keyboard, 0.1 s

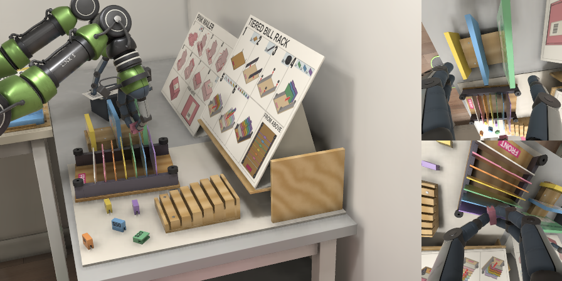R -201 530 1305, -5 97 23, -62 -22 76, 6, tips 0 -11 144, 12 12 146, -12 12 146. L -271 526 1559, 0 100 0, 100 0 1, 126, tips 0 75 145, 12 -74 146, -12 -74 147. Base. Camera 691, -2 41 91, 100 5 0

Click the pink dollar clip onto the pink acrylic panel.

R> a14 f1 w2 k1 q8 x6
